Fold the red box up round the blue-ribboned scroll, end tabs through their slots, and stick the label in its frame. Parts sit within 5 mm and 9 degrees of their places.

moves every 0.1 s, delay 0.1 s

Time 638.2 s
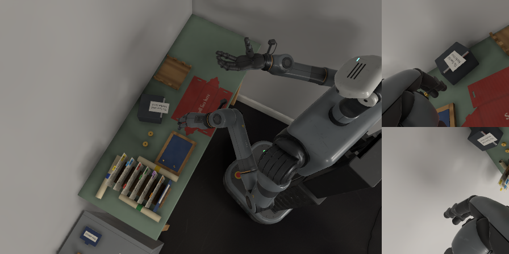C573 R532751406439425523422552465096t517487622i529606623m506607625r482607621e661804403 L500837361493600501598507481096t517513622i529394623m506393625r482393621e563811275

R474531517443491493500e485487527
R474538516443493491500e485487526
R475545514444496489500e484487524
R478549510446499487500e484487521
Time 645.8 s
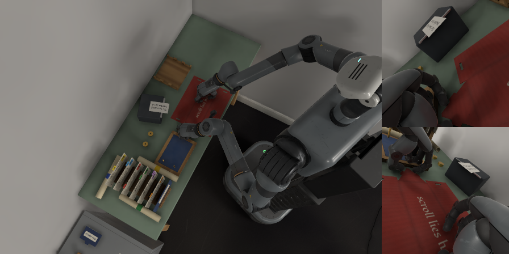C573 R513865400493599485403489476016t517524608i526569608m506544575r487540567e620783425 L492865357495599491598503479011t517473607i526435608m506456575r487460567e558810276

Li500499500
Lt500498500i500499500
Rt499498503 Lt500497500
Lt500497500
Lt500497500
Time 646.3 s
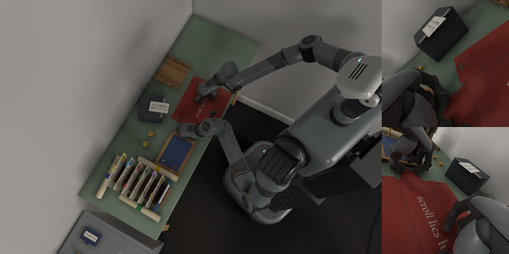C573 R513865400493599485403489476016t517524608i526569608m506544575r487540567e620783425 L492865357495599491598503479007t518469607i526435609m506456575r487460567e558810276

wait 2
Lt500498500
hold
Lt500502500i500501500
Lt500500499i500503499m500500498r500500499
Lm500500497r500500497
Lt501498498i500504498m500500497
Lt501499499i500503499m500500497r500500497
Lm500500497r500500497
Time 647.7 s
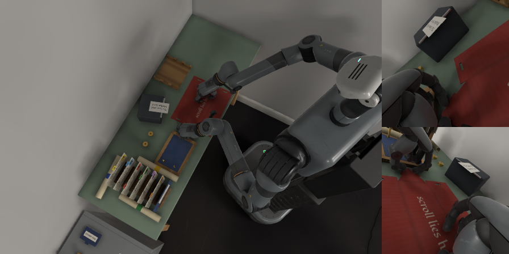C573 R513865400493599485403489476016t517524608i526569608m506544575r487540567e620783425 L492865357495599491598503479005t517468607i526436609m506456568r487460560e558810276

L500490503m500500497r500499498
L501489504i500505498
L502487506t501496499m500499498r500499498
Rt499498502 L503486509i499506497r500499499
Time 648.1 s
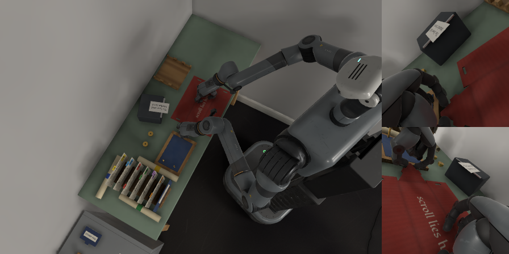C573 R513865400493599485403490476016t517523608i526569608m506544575r487540567e620783425 L492860358495599491598503479005t517467607i526436609m506456565r487459558e559811277

L504488511t501495498i499507497r500499499
L505490512t501495498m500500499r500499499
L504499512501500499500i500503500
L504508512t499505503i500497503m500501508r500502507
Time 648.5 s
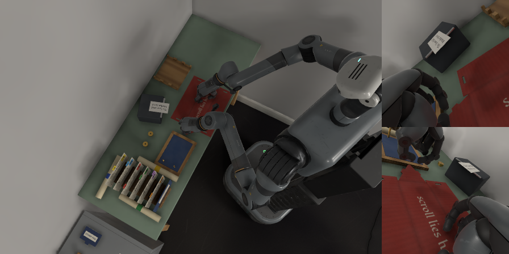C573 R513865400493599485403489476016t517524607i526569608m506544575r487540567e620783425 L495855362495600491598503478000t518462605i525443606m506455564r486458557e559812280

L504508512502500499500t499506503
L505502513502500499500r500501506
L506500513502500499500m500500505r500500505e498501506
L505502513502500499500e497501506
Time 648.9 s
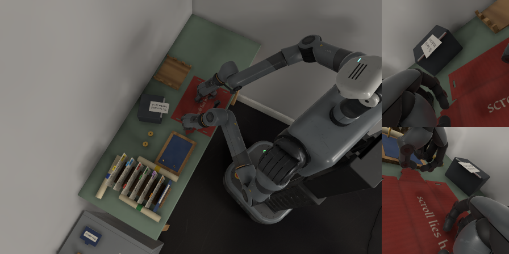C573 R513865400493599485403489476016t517523607i526569608m506544575r487540567e620783425 L497857367497600494598502479002t517467607i525440609m506456571r487460563e559812282

Rt498497503 L504505512502500499500e494501504
L505506513502500498500e493500504
L504508512502500498500e491499503
L504510510502500499500e494500502
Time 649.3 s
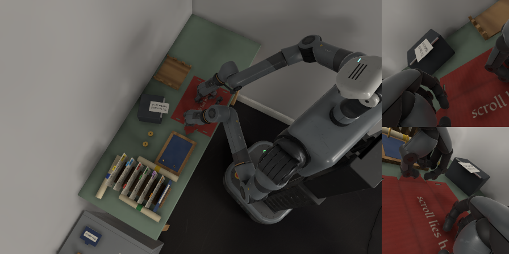C573 R513865400493599485403489476016t517523607i526569608m506544575r487540567e620783424 L500859373499600497598501479003t517467608i525440609m506456575r487460567e556812285

L503512508502500499500
L502512507502500499500
L501509506
Rt499498504 L500506503
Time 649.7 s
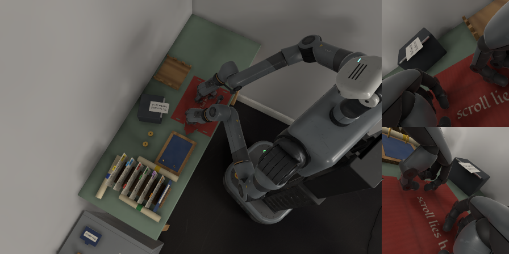C573 R513865400493599485403489476016t517523607i526569608m506544575r487540567e620784425 L501863376500600500598500479003t517467608i525440609m506456575r487460567e556813286

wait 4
Rt499497503
hold
Rt499497502
L499499501
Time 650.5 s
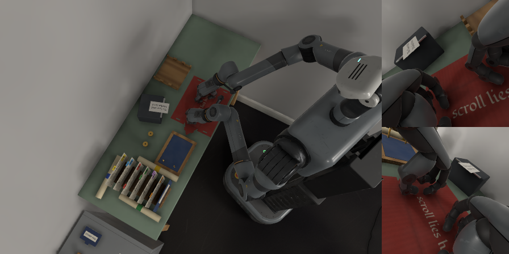C573 R513865400493599485403489476016t517523608i526569608m506544575r487540567e620783425 L502864377500600500598500479003t517467608i525440609m506456575r487460567e556813286

L499485501
L498470500500501499500t500502500i500498500
Rt499498503 L497463497500503499500t500508500i501493500
L494464493500505500500t500513500i501487500e493497490
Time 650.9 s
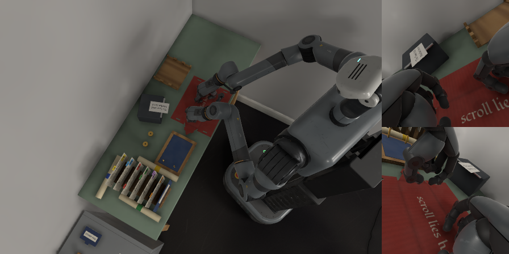C573 R513865400493599485403489476016t517523607i526569608m506544575r487540567e620783425 L501853376500600501597500477007t517470608i525437609m506456575r487460567e556812285

L488474482499506500500t500515501i501484501
L484487473499506500500t500514508i501483509
L488496480500504500500t500514511i501488511
Rt499498502 Lt500510509
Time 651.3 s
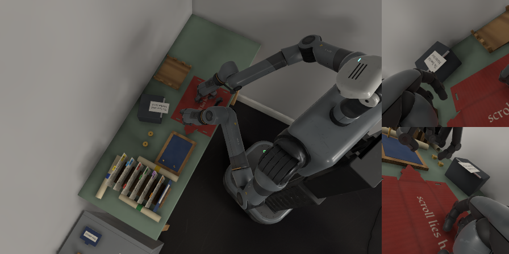C573 R513865400493599485403490476016t517523608i526569608m506544575r487540567e620783425 L497845367500600500595500469035t517488615i527416617m506456575r487460567e554810277

Rt499498502 L498501501i500497504
Lt500502502
Lt500501501
hold
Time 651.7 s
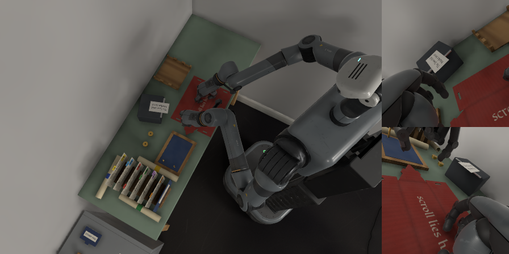C573 R513865400493599485403489476016t517524607i526569608m506544575r487540567e620783425 L497845367500600500595500469043t517494620i527413621m506456575r487460567e554810276

L499502500
hold
L499502501
hold
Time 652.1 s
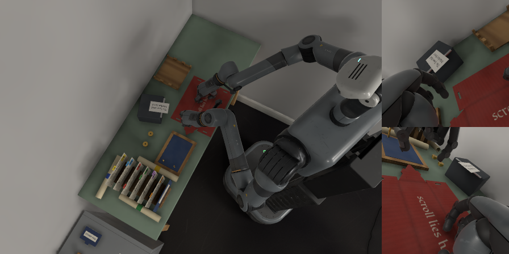C573 R513865400493599485403489476016t517524607i526569608m506544575r487540567e620783425 L497845367500600500595500469043t517494620i527413621m506456575r487460567e554810276

hold
L495509493500499499500t500499498i500502497
Rt499498503 L491517486500497499500t500492490i499507490
L489520483500496500500t500488488i499511488
L489519484500496500500t500489491i499510492
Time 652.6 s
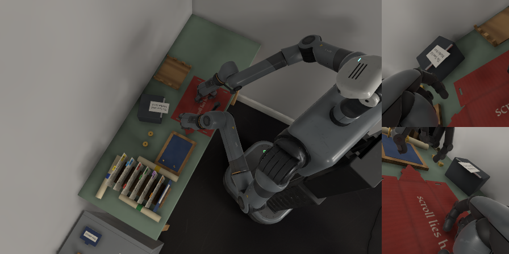C573 R513865400493599485403489476016t517524607i526569608m506544575r487540567e620783424 L495850363500600500596500472034t517489614i527420614m506456575r487460567e555809273

L491521487500496500500t500490496i499509497
L493521491500496500500t501498499i500503499
L496517495t501496499i500504499m500500498r500500498
L498513498500499500500t500498500i500502500m500500501r500501500
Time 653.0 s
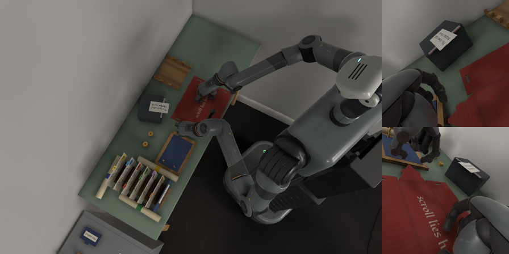C573 R513865400493599485403489476016t517524607i526569608m506544575r487540567e620783425 L491859357501600500597500477020t517479608i526429609m506456575r487460567e557809272

L499511500500499500500m500500501r500500501
L499511501t500501500i500502500m500500501r500500501
L499508502t500497499i499505498m500500497r500499498
L499506501t500501500i500501500m500499500r500500499
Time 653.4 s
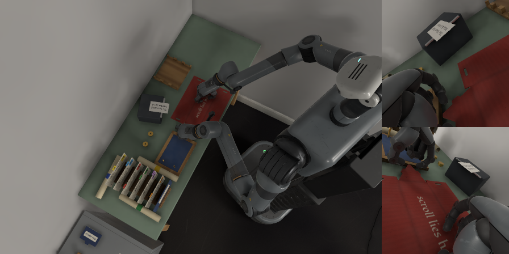C573 R513865400493599485403489476016t517524607i526569608m506544575r487540567e620783425 L491862357500600501598500478017t517477608i526431609m506456575r487460567e557809272

Lt500499500i500498500m500500501e497500499
Li500497501r500500501
Lr500500501
hold
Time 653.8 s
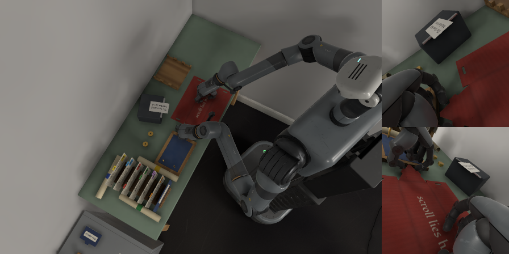C573 R513865400493599485403489476016t517524607i526569608m506544575r487540567e620784425 L491864357500600501598500478016t518476607i526431608m506456575r487460566e557809272

Lt500498500i500502500
Lt500495500i500505500
hold
Li500505500
Rt498499503 Li500505500
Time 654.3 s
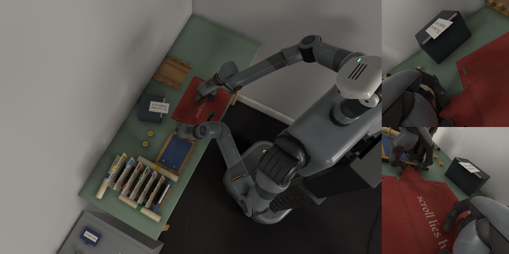C573 R513865400493599485403489476016t517524607i526569608m506544575r487540567e620784425 L491864357500600501598500478009t518471607i525436609m506456575r487460567e557809272

Lt500499500i500505500
Lt500498500i500499500
Lt499497500i500499500
hold
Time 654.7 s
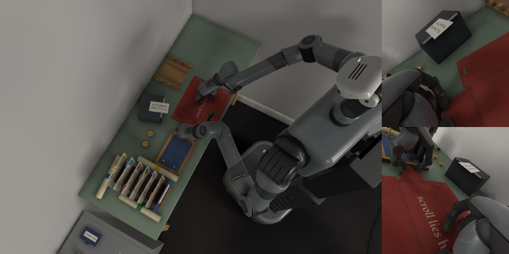C573 R513865400493599485403489476016t517524607i526569608m506544575r487540567e620784425 L491864357500600501598500478005t517468608i525437609m506456575r487460567e557809272

Lt500497500
Lt500497500
Rt499498502 Lt500497500
Lt501500500
Lt501500499i500503499m500500499r500500499
Lt501499498i500504498m500500497r500500497
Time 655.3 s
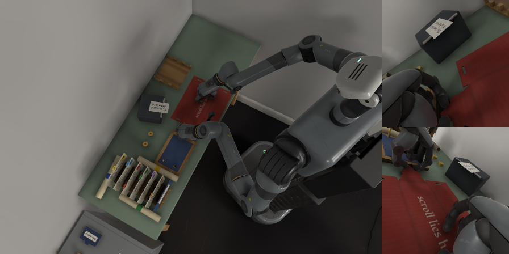C573 R513865400493599485403489476016t517524607i526569608m506544575r487540567e620784425 L491864357500600501598500478003t517466608i525437609m506456575r487460567e557809272

hold
Rt499498503 Lm500500497r500500497
Lt501497499i500503499m500500497r500500497
Lm500500497r500500497
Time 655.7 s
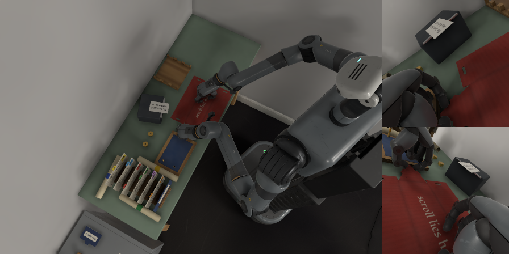C573 R513865400493599485403489476016t517524607i526569608m506544575r487540567e620784425 L491864357500600501598500478003t517467607i525438609m506456572r487460563e557809272

Lm500500497r500500497
Lm500500497
Lt500497499m500500497r500499498
hold
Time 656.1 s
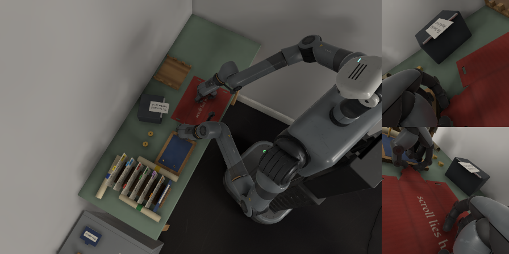C573 R513865400493599485403489476016t517524607i526569608m506544575r487540567e620784425 L491864357500600501598500478003t517467607i525438609m506456568r487460560e557809272

Li500504498r500499499
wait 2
L500495502
L501489504r500500501
L502487506m500500501
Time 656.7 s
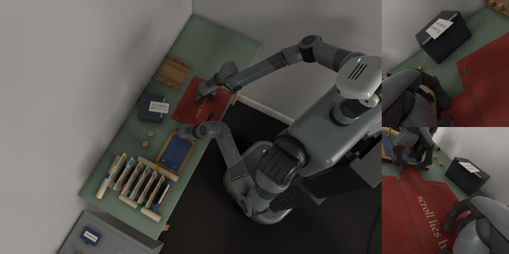C573 R513865400493599485403490476016t517524607i526569608m506544575r487540567e620784425 L492862357500600501598500478002t517466607i525438609m506456566r487458559e557809272

L503487508
L504488511
L505490512t500500501i500503499
L505499513
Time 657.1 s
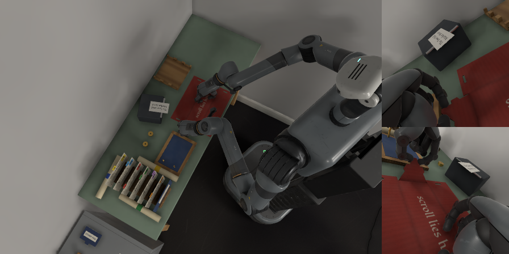C573 R513865400493599485403489476016t517524607i526569608m506544575r487540567e620784425 L493856361500600501598500478000t517465606i525439609m506456567r487458560e557810275

L505508513
L506508513m500500501r500500501
L505502513t500502500i500499501m500500507r500502507
L505501514i500498501
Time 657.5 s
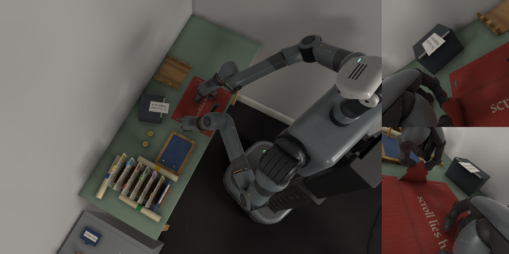C573 R513865400493599485403489476016t517524607i526569608m506544575r487540567e620784425 L496857366500600501598500478000t517465607i525441608m506456568r487459560e557811279

L505503514i500498501m500500506r500501505
L505504513i500498501
L505506512e497501508
L505509511
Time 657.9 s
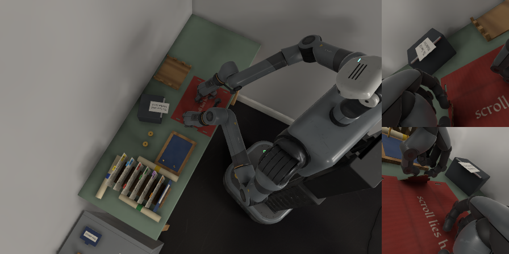C573 R513865400493599485403489476016t517524607i526569608m506544575r487540567e620784425 L499858372500600501598500478003t517467607i525439609m506456575r487460567e557812283

L504510510
L503512509
L503513508
L501509505i500501500
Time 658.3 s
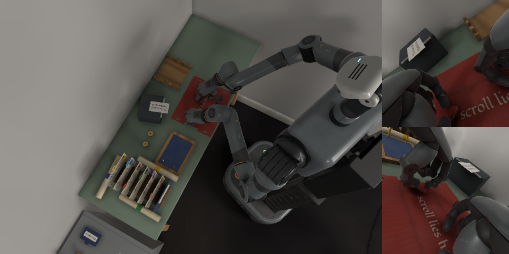C573 R513865400493599485403489476016t517524607i526569608m506544575r487540567e620783425 L501863376500600500598500478003t517467607i525439609m506456575r487460567e557813286

L499505502
Lt500501501
L500504501499500500500
hold
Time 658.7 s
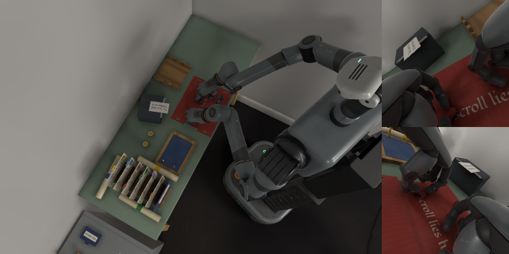C573 R513865400493599485403489476016t517524607i526569608m506544575r487540567e620783425 L501864376500600501598500478003t517467607i525440608m506456575r487460567e557813286

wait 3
Lt501501502
L499502501
L499487501i500499502
L499471500500501499500t501505501i500496501
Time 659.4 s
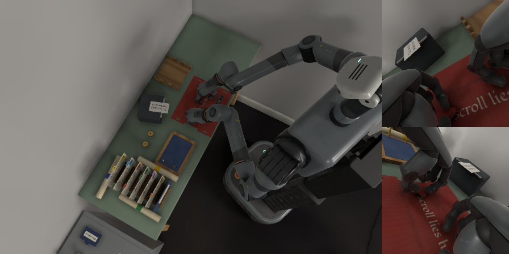C573 R513865400493599485403489476016t517524607i526569608m506544575r487540567e620784425 L501863376500600500598500478003t517467608i525440609m506456575r487460567e557813287

L497463497500503500500t500509501i501491500
L494464491499505500500t499513499i501487499e493497490
Rt499497503 L488475481499506500500t499514501i501484501
L483488474500506499500t500515508i502483509
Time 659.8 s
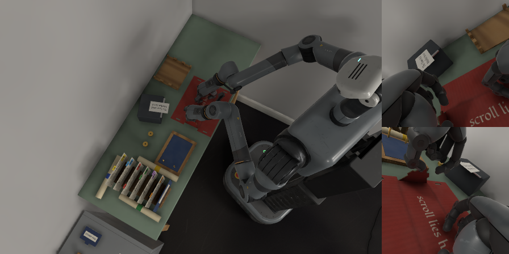C573 R513865400493599485403489476016t518524607i526569608m506544575r487540567e620783425 L501849375500600500597500474016t517476609i526431609m506456575r487460567e556812284

L488497481500504499500t500513511i501489511
Lt500509508i500495507
Li500498503
L499501502t500502501
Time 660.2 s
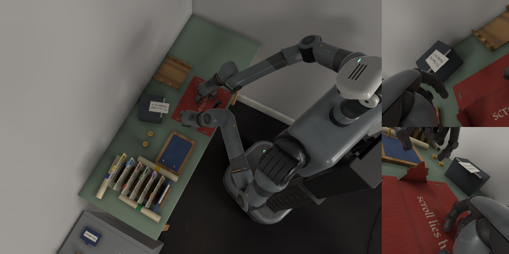C573 R513865400493599485403489476016t517523607i526569608m506544575r487540567e620783425 L496845367500600500595500468041t517493619i527415620m506456575r487460567e555810277

R502507500500501500500 L500502503t500499498i500502496
R503499501500507499500 L505508513500503500500t500491488i499509488
R505489505501514498500 L511513524501506500500t500488489i499511489
R507482511502518498500 L511511523503511500500t500490492i499511494
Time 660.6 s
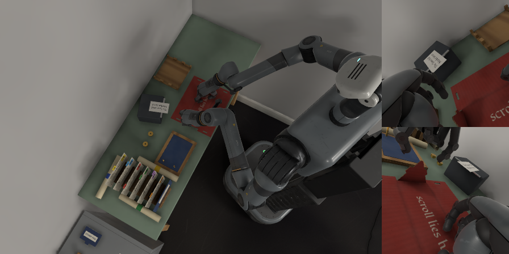C573 R513864400494599486402492483017t517522609i526569608m506544575r487540567e624787423 L498848371501600500594500465032t517487613i527421612m506456575r487460567e554811280

R510481516502519499500t500501499e522512496 L508506514503515500500t500493498i499505499
R511486519502519498500t501502498 L505505509504517500500t501497499i500504499m500500499
R511490520503518498500 L504505509505518499500t500499500i500502500m500499500
R511494521503518498500 L503506509504518499500t500498500i500503500
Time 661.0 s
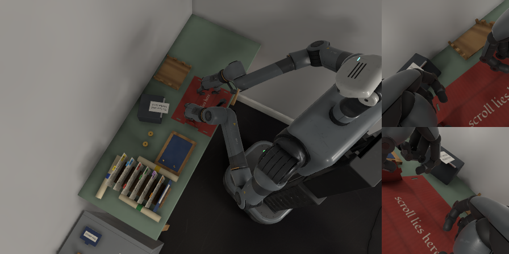C573 R517857408494599490401495511017t517523608i526569608m506544575r487540567e633792421 L501851378501600505583502445020t517479608i526429609m506456575r487460567e550809276

R512496522502518497500 L504506510504517500500t500497500
R512496522502517497500 L504506510504517500500t500498499i500503499m500500499e481493491
R512497522502517497500 L504505510504517499500i500500499m500501500
R511497522502518497500 L504505510504518499500i500499500
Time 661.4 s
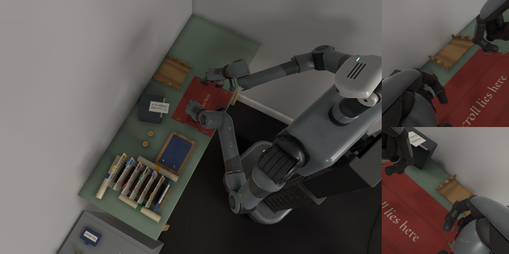C573 R523854418496600495407498537017t517523608i526569608m506544575r487540567e637795419 L503853382503599510566505425017t517477607i526432609m506456575r487460567e542806273

R511497522503518497500 L504505510504518500500
R512497522503517498500 L504505511504517500500
R512498520502516498500 L504505510503516499500
R507499512501510498500 L502503506502510499500
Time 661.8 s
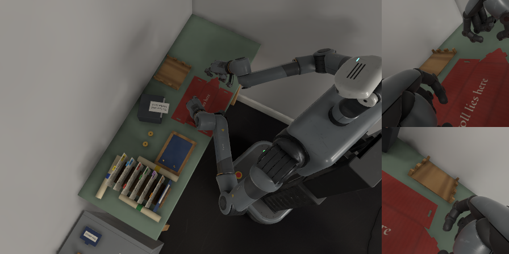C573 R527853427498600499419499558017t517523608i526569608m506544575r487540567e638797417 L505855386507599514547509412017t517477607i526431609m506457575r487460567e535803272

R502500504
L500500499
hold
hold
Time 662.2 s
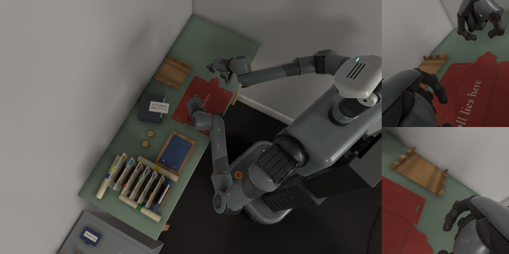C573 R529853430500600499424500565017t517523608i526569608m506544575r487540567e638797417 L506856388509598515539511408017t517477607i526431609m506457575r487460567e531801272

hold
L500500500
L501499499
hold
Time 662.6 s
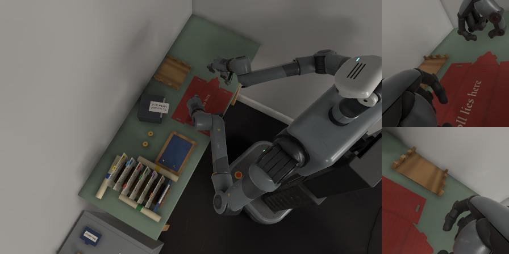C573 R529853430500600499424500565017t517523608i526569608m506544575r487540567e638797417 L506856388509598515539511408017t517477607i526431609m506457575r487460567e531801272

hold
hold
R500512500500501500500e499500499 L500513500
R501523500 L500523500
